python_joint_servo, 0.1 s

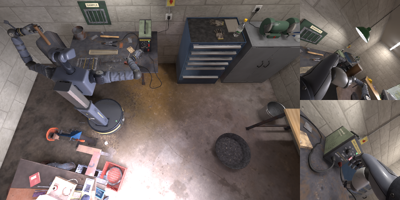R joints 70 76 -96 104 -10 -54 90, 596 -498 922, 47 -45 -76, 82 -10 57, 47, tips 15 16 124, 21 78 125, 5 78 125, -12 78 122, -27 80 109. L joints 48 69 18 102 141 -79 71, 331 313 1420, -29 -96 0, -96 29 0, 21, tips 15 -28 124, 20 -65 125, 4 -65 125, -13 -65 122, -28 -60 109. Torso joints 681. Base. Camera -596 -772 2280, 41 6 -91, 12 -99 -1
right.servo_j([1.216, 1.330, -1.683, 1.817, -0.176, -0.935, 1.564])
right.gripper.move(0.047)
right.move_thumb(0.015, 0.016, 0.124)
right.move_index(0.021, 0.078, 0.125)
right.move_middle(0.005, 0.078, 0.125)
right.move_ring(-0.012, 0.078, 0.122)
right.move_little(-0.027, 0.080, 0.109)
left.servo_j([0.834, 1.200, 0.314, 1.772, 2.456, -1.374, 1.246])
left.gripper.move(0.021)
left.move_thumb(0.015, -0.028, 0.124)
left.move_index(0.020, -0.065, 0.125)
left.move_middle(0.004, -0.065, 0.125)
left.move_ring(-0.013, -0.065, 0.122)
left.move_little(-0.028, -0.060, 0.109)
torso.move(0.681)
base.move(0.000, 0.000, 0.000)

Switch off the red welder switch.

right.servo_j([1.149, 1.314, -1.648, 1.703, -0.343, -0.867, 1.831])
left.servo_j([0.837, 1.202, 0.311, 1.773, 2.457, -1.373, 1.247])
left.gripper.move(0.006)
left.move_thumb(0.019, -0.064, 0.109)
left.move_index(0.020, -0.044, 0.118)
left.move_middle(0.005, -0.056, 0.122)
left.move_ring(-0.012, -0.059, 0.120)
